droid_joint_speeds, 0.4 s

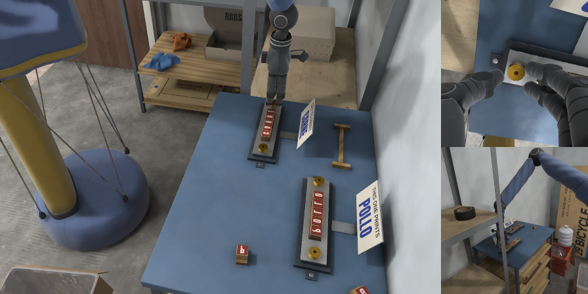R joints -38 129 3 110 -42 15 -106, 624 -593 64, -1 1 -100, -53 -85 0, 27, tips 0 -26 177, 15 23 178, -15 24 178. Torso joints 682. Base. Camera 34 -1345 761, 33 63 -70, 88 -47 -1

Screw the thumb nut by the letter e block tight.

[-0.03, 0.21, -0.22, 0.02, 0.33, 0.02, -1.72, 0.82, 0.000, 0.000, 0.000, 0.000, 0.000, 0.000, 0.000, 0.000, 0.000, 0.000, 0.000, 0.000, 0.000]
